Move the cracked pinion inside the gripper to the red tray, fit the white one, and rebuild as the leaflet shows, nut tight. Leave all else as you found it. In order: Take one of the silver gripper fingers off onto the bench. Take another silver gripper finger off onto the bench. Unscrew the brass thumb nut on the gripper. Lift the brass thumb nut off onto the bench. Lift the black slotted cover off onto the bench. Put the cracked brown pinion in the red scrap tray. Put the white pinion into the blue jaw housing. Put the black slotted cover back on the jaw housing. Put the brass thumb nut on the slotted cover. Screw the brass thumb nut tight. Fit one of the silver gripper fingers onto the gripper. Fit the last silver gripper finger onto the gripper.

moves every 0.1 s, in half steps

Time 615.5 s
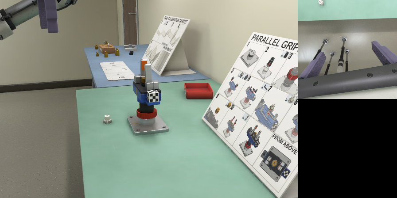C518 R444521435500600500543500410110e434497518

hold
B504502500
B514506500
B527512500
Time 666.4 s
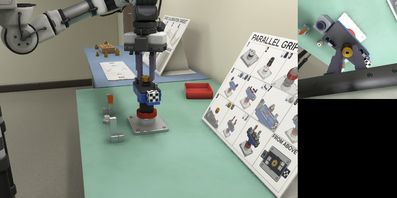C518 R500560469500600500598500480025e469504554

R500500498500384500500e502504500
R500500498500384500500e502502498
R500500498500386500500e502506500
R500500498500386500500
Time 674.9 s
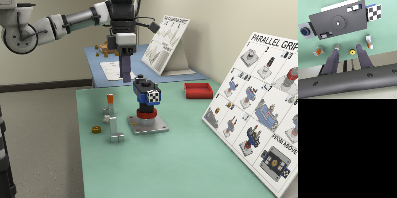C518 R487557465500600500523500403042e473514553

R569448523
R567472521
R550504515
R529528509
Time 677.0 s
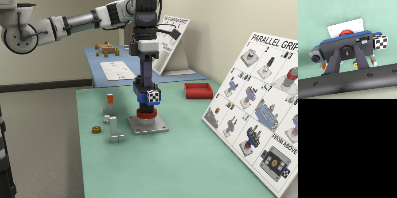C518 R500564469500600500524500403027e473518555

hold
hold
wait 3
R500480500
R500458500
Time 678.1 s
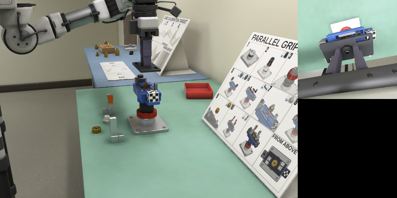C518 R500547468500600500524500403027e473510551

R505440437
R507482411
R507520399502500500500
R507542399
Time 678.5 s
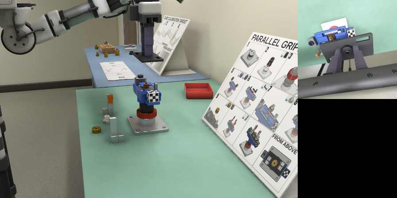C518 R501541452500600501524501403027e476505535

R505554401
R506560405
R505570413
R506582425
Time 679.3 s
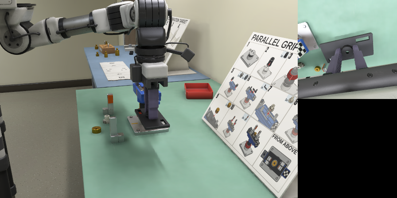C518 R503573423500600501524501403027e481520509

R500590498
R500574500
R500556500
R500542500
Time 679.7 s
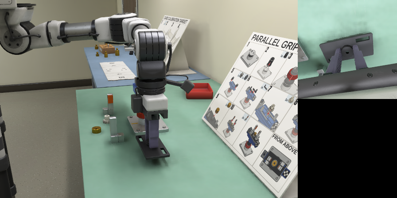C518 R503589422500600501524500403027e482528510

R500526500
R498516500
R500510500
R500508500
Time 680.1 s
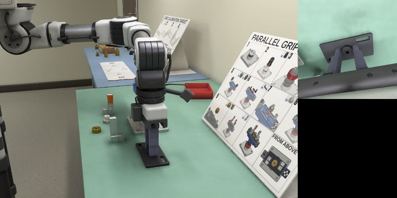C518 R503594422500600500524500403027e482530510

R500506502
hold
hold
R500500500500500500500
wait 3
R500500500500500500516
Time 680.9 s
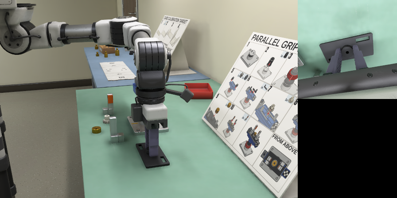C518 R503594422501600500524500403027e482530510

hold
hold
hold
hold
hold
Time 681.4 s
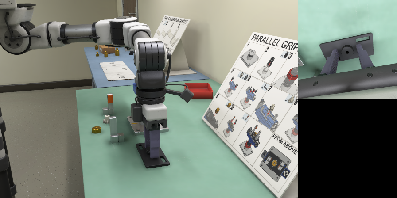C518 R503594422500600500524500403043e482530510

R500474502500500502489
R501444506
R500416516500500500500
R499406524
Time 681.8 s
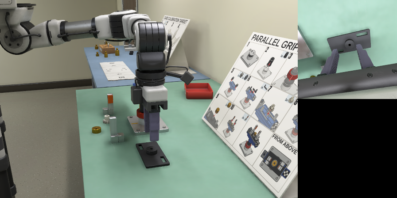C518 R503581425500600500524500403039e482525512

R497400530
R498400534
R497404545
R498412559
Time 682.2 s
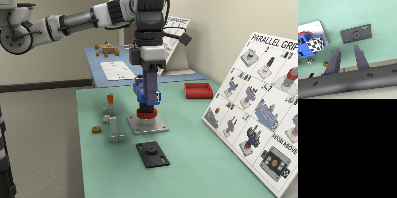C518 R502563431500600500524500403032e480515518

R496430575
R495448589
R495472599
R493490601
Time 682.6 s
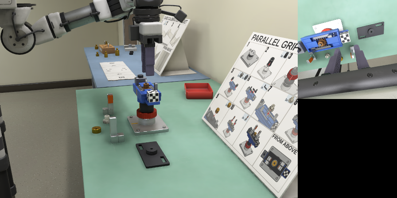C518 R501551452500600500524500403032e477509535

R492502597
R495508585
R497522563
R496530539
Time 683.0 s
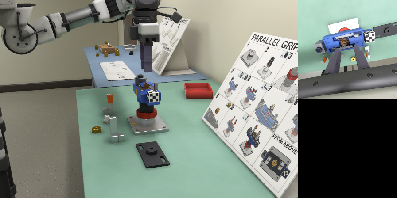C518 R500554468500600500524500403032e473511551

R498522518
hold
hold
hold
R500524500
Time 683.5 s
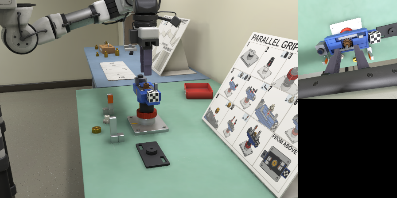C518 R500556469500600500524500403032e472512554

R500546500
R500552500
R500538500
R500520500
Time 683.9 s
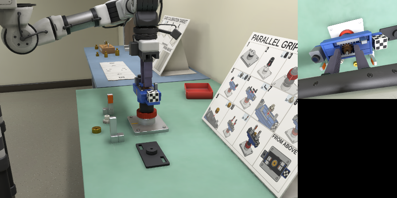C518 R500565469500600500524500403032e473517554

hold
R500502500
R500500500500500500468
hold
hold
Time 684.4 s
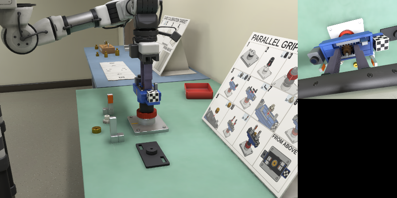C518 R500566469500600500524500403032e473517555

hold
hold
hold
hold
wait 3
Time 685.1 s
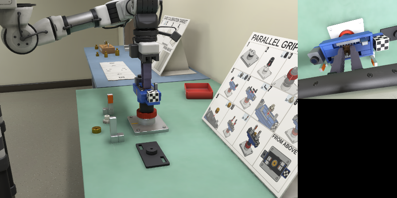C518 R500566469500600500524500403015e473517555

R500482500
R500462500
R502440500
R505426506
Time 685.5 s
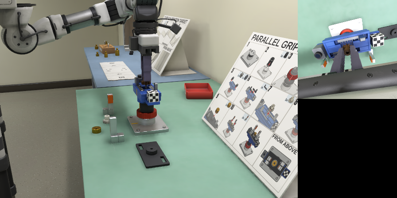C518 R500559469500600500524500403015e473514554

R517420524
R531424549
R546444570
R553468581
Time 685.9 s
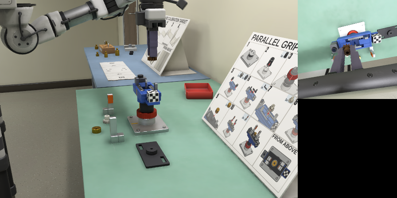C518 R504545476500600500524500403015e469508558

R558496586e472486541
R558514586e472490541
R555528585e478508539
R553540583
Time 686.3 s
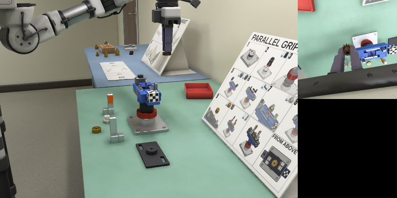C518 R517545496499600500524500403015e464507566

R553548581
R553550579
R552550577
R552550577
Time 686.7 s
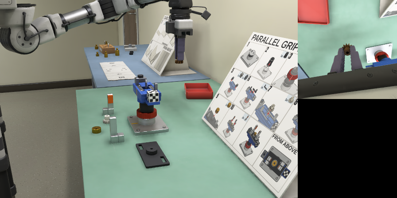C518 R528555513499600500524500403015e462514572

R551552579
R551552579500500498500
R550552577
R550552575
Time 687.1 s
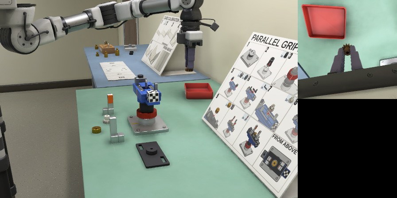C518 R537565528500600500524500403015e462520574

R548550569
R541550562
R531548545
R521544530
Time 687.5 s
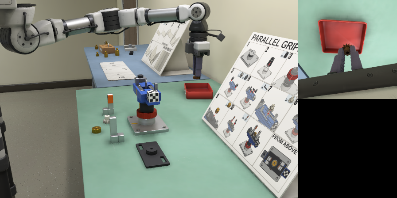C518 R547577543500600500524500403015e463526574

R509528513
hold
hold
R500498500
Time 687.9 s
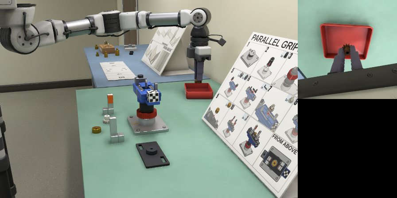C518 R548580545500600500524500403015e463528574

R500502500
R500522500
R500544500
R500548500
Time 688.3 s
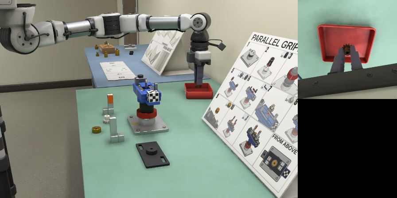C518 R549586545500600500524500403015e463530574

R500538498
R500522500
R500514500
R500510500
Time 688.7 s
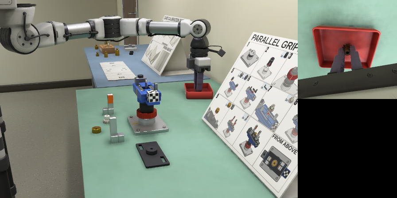C518 R549591545500600500524500403015e463533574

R500510500
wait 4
R500502500500500500517
hold
hold
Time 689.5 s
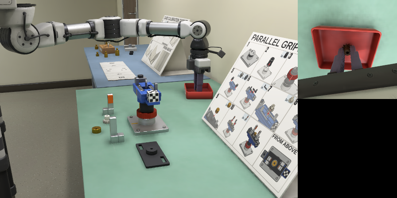C518 R549592545500600500524500403015e463533574

hold
hold
hold
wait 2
R498470498
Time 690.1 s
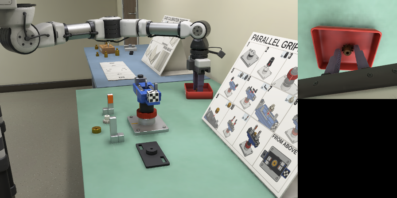C518 R549592545500600500524500403032e463533574

R491440495
R468428483
R440438468
R419456458
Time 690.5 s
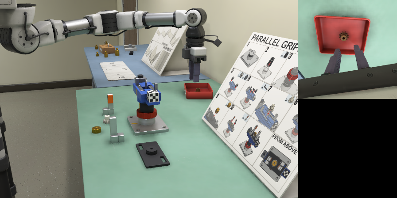C518 R542579541501600500524500403032e460527578

R409470453
R404482452
R404486450
R404488450
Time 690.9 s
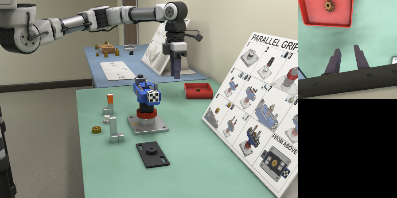C518 R525575533501600501524500403032e451523586

R404488450
R404488450
R404486448e481496514
R404488448
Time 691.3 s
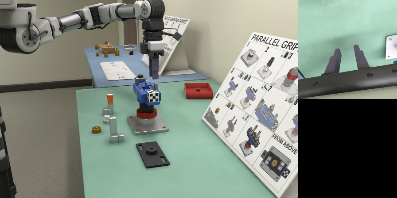C518 R503572521501600501524500403032e446521590

R404488446
R409492443
R415496435
R423502424
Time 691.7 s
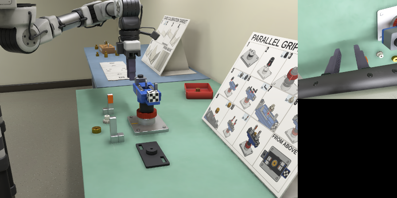C518 R484570508501600500524500403032e446518589

R433508415
R448516409
R460522406
R470524411
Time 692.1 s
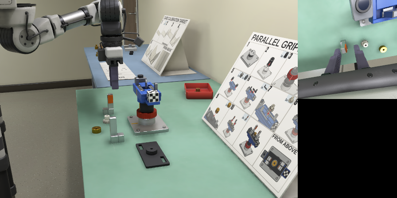C518 R473573490500600500524500403032e457516578

R476528422
R484534443
R488536465
R494524485
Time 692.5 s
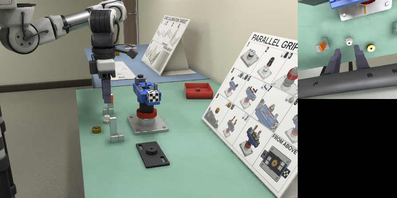C518 R469580477500600500524500403032e467517567

hold
R500502500
hold
R502504500
